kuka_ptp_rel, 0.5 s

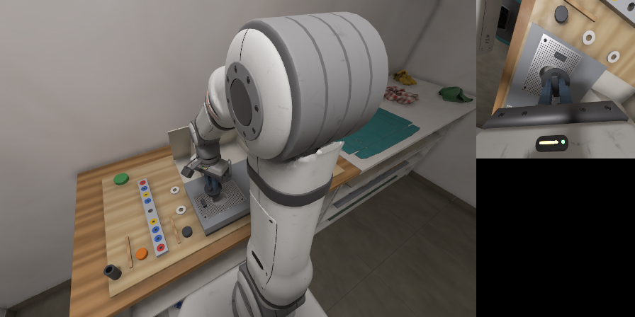R joints 2 1 132 0 46 -126, 402 -12 143, 1 0 -100, 83 56 1, 13. Torso joints 504. Base. Camera -4 110 660, 64 -35 -69, -48 -88 0

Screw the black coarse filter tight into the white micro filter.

PTP_REL {A1 2.47, A2 -1.21, A3 1.85, A4 -0.07, A5 -0.63, A6 -0.04}
GRIP(9.2)
